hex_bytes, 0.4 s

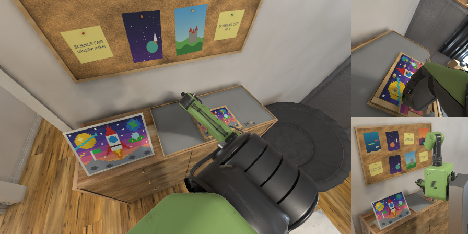R 157 635 498, 0 100 10, 98 -2 22, 5, tips 15 36 124, 23 54 125, 6 57 125, -10 41 63. Base. Head -40 52. Camera 712, 0 79 62, 100 0 0

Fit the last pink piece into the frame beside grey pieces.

7C98237FC7EF81786AFFF800800800800800800800800800800800800800800800800800
